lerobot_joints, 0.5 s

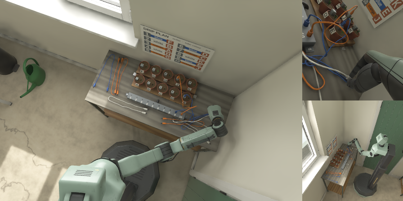R joints 46 38 71 31 -86 -75, 629 -422 76, 10 -22 -97, 88 47 -2, 0, tips 20 44 149, 22 70 150, 8 53 79, -13 51 70. Torso joints 566. Base. Camera 231 -148 1519, 22 10 -97, 38 -92 0
{"j1.pos": 46.2, "j2.pos": 38.4, "j3.pos": 71.3, "j4.pos": 31.1, "j5.pos": -86.5, "j6.pos": -74.9, "grip.pos": 0, "thumb_x.pos": 20.1, "thumb_y.pos": 44.5, "thumb_z.pos": 148.6, "index_x.pos": 21.8, "index_y.pos": 70.1, "index_z.pos": 150.4, "middle_x.pos": 8.2, "middle_y.pos": 52.9, "middle_z.pos": 79.0, "ring_x.pos": -13.5, "ring_y.pos": 50.7, "ring_z.pos": 69.6, "t1.pos": 565.9, "forward.pos": 0.0, "left.pos": 0.0, "turn_left.pos": 0.0}

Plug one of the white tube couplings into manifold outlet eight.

{"j1.pos": 43.3, "j2.pos": 44.6, "j3.pos": 56.3, "j4.pos": 37.5, "j5.pos": -88.7, "j6.pos": -94.4, "grip.pos": 0, "thumb_x.pos": 21.8, "thumb_y.pos": 53.1, "thumb_z.pos": 146.1, "index_x.pos": 22.9, "index_y.pos": 62.2, "index_z.pos": 147.8, "middle_x.pos": 8.2, "middle_y.pos": 53.9, "middle_z.pos": 76.7, "ring_x.pos": -13.5, "ring_y.pos": 51.7, "ring_z.pos": 67.6, "t1.pos": 565.9, "forward.pos": 0.0, "left.pos": 0.0, "turn_left.pos": 0.0}
